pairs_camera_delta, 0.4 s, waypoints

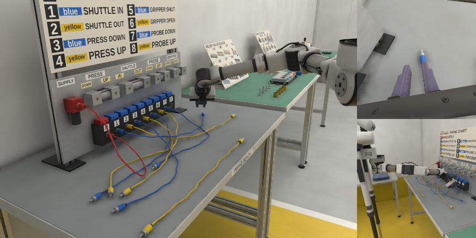R 104 -69 1438, 1 44 90, 100 -3 1, 22. Base. Camera 488, -3 -94 -33

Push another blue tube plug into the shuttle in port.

position x=+17 y=+14 z=+24 rotation rx=+0.2 ry=+5.5 rz=+1.4 | base forward=+0 left=+0 turn_left=+0.0
